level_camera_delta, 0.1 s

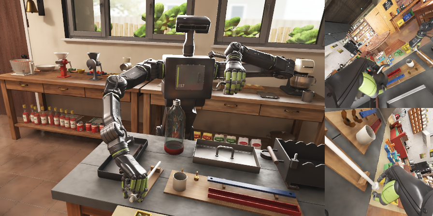R -80 507 570, -10 93 -35, 91 -5 -41, 19, tips 15 23 123, 16 70 125, 6 44 73, -10 40 65, -21 39 58. L 284 208 863, -7 95 -30, 20 31 93, 35, tips 16 -19 125, 22 -69 126, 4 -68 126, -13 -62 122, -28 -63 109. Base. Camera 540, 1 32 95, 100 -4 0

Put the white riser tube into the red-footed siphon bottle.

R500503500500500500502t499496501i499504501m500500502r500500501l500500501 L500499501500500500485t504460486i498525491m501514495r500500500l500500500 B500500500
